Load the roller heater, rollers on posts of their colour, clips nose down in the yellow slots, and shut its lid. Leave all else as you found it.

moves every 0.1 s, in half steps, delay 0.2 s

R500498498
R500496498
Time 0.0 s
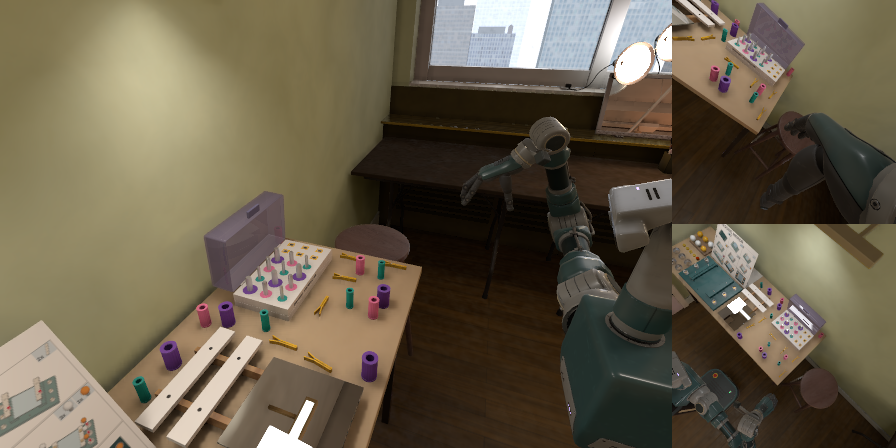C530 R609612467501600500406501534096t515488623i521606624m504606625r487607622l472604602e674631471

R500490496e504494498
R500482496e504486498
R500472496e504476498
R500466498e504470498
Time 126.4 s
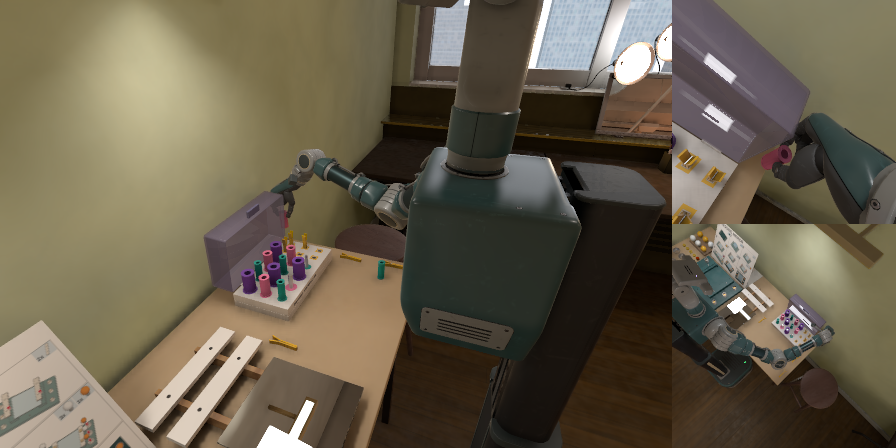C530 R463642513500600501404500528011t515530624i515567625m507545563r490542557l478541551e551608458

R574464430500484500500
R552464411500484500500
R532464399498484500500
R518466391498484500500
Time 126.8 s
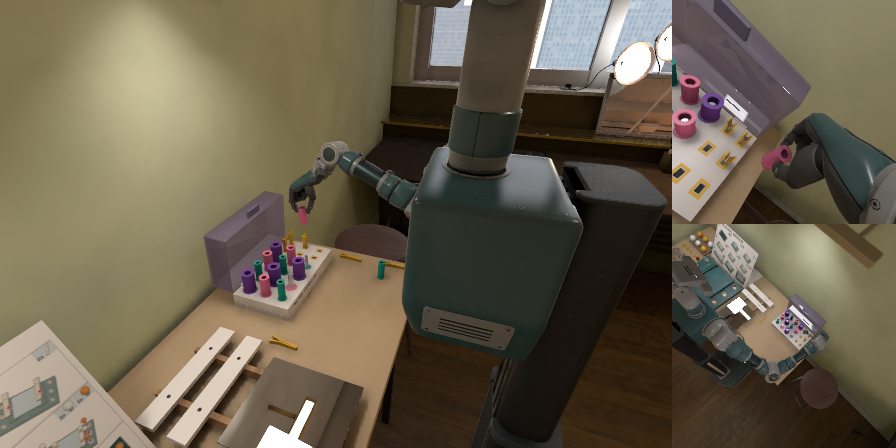C530 R479635501499600502402499518011t515530624i515567625m507545562r490542556l478542551e570610457

R506472390498482500500
R497476387498482500500
R490480388498480500500
R487484388498480498500e491514489
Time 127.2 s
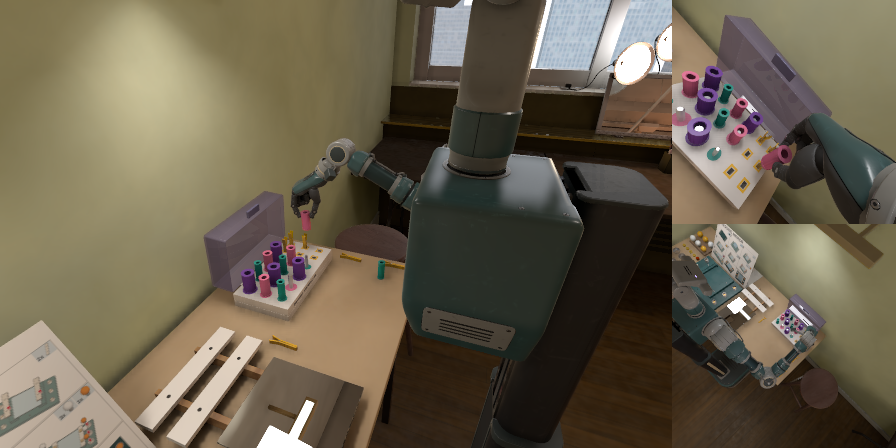C530 R481628479499600501400499506011t515530624i515567625m507545562r490542556l478542551e576612455

R482492389498480498500
R478498389498480500500
R476510393498478500500
R475526399498478500500
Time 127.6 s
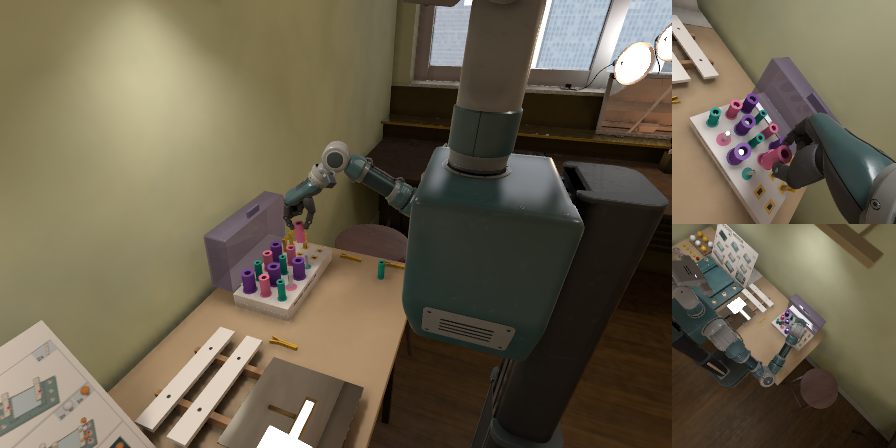C530 R477626457499600500400499492011t515530624i515567625m507545562r490542556l478542551e573615452

R479540419498480500500
R486550444498482500500
R493544471500488500500
R497524488
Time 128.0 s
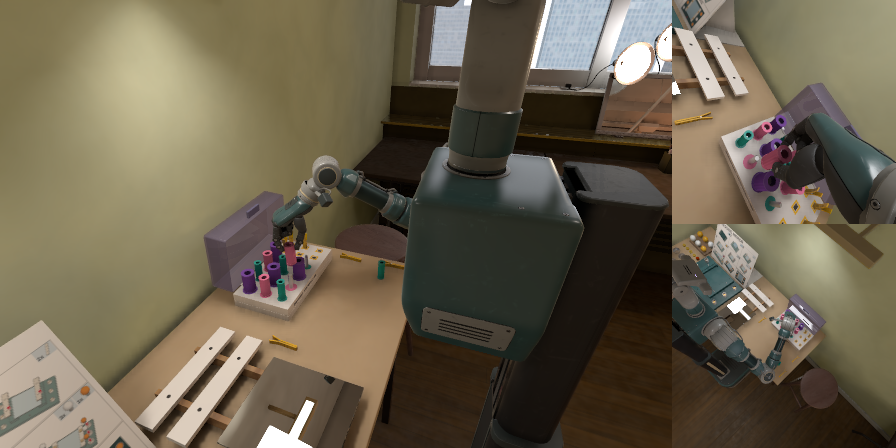C530 R473633440500600499403500478011t515530624i515567625m507545562r490542556l478542551e570619449

hold
hold
R502498498
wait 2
R502500498
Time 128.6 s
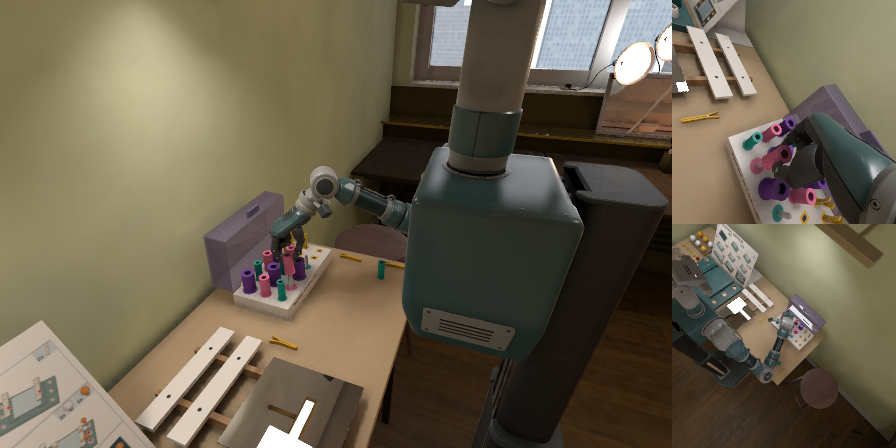C530 R473637439500600499403500476011t515530624i515567625m507545562r490542556l478542551e570620448

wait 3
R502504498497500506500
R504508498495500509500
R506514499
R504520498e510512485
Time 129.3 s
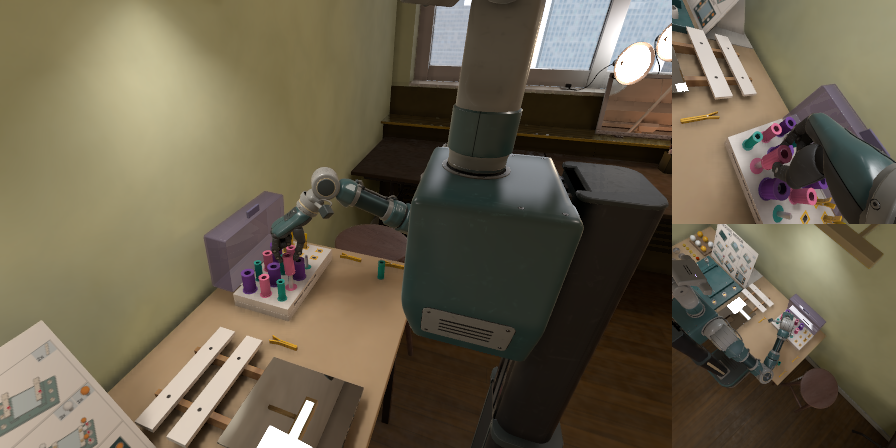C530 R473638439497600497403496476011t515530624i515567625m507545562r490542556l478542551e573621447

R500530498
R498538498t501508498i501491498r500501500
R500540498t500503499i500497499
R502536498t500499500i500501500r500499500
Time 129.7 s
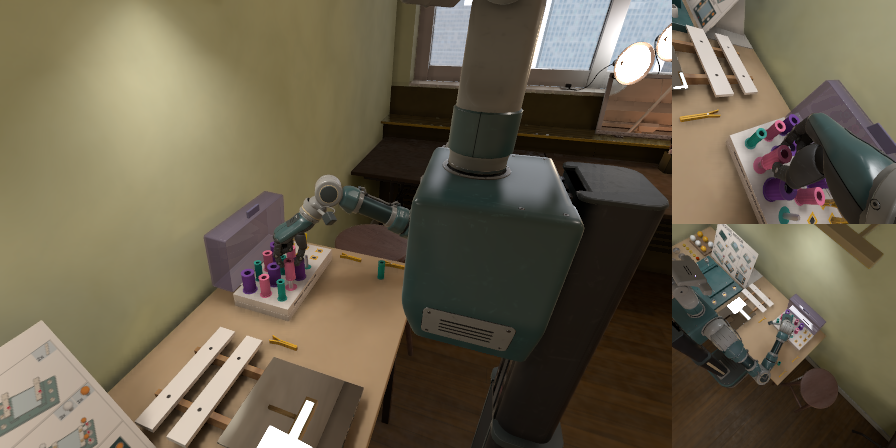C530 R473644439496600497403495476011t515530624i515567625m507545562r490542556l478542551e575623444

R502524496t500499500i500501500r500499500
R500512496t500498500i500502500
Rt500498500i500502500
Rt500497500i500503500
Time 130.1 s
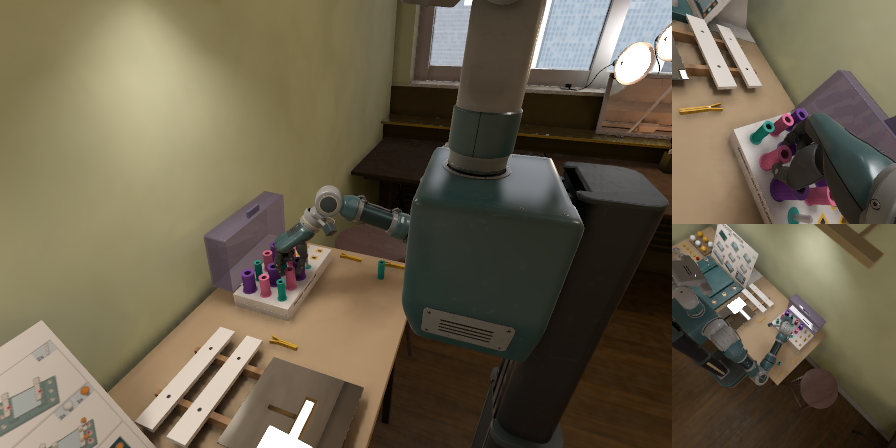C530 R473649439496600497403495476014t515528624i515569625m507545562r490542556l478542551e576624442

Rt500497500i500501500m500499503r500499502l500499501
Rt500497500m500498507r500498503l500500503
R502494498i500499500m500498507r500499506l500499504
R502474498500498500500m500499507r500500504
